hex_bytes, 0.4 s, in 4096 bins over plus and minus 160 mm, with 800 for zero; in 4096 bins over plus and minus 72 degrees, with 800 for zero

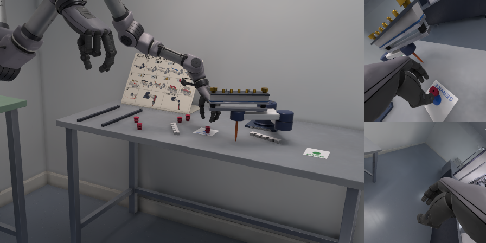R -199 156 984, 1 100 0, 89 -1 -46, 32, tips 15 23 124, 23 71 125, 5 71 125, -11 40 66, -27 37 59. L 129 492 1753, 0 100 -1, -68 0 73, 38, tips 15 -20 124, 23 -73 125, 5 -73 125, -11 -40 66, -27 -38 59. Base. Camera 564, 1 28 96, 100 -3 0

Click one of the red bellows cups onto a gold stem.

800800800800800800A978008008008008008008008008008008008008008008007F57FD8478008008009BA800800800800800800800800800800800800800800800800800800
